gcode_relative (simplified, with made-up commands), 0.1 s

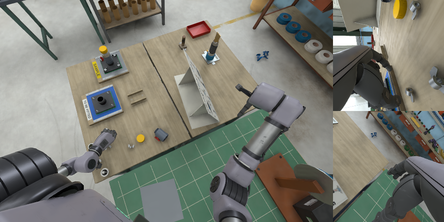R 621 -128 317, -13 -4 -99, 94 -33 -11, 96, tips 15 -12 123, 26 105 124, 5 106 125, -16 106 122, -40 102 103. L 163 428 64, 32 67 -67, -92 39 -5, 36, tips 15 -12 124, 24 -82 126, 5 -43 74, -11 -40 65, -27 -37 59. Base. Camera 206 32 924, 30 21 -93, 57 -82 0

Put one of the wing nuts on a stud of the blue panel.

T2 G91 G1 X-16.2 Y-11.5 Z-4.5 A0.0 B0.3 C-0.6 S39.0
T2 M100 (thumb) 0.0 1.6 0.0
T2 M100 (index) 0.0 -1.9 0.0
T2 M100 (middle) 0.0 0.0 1.2
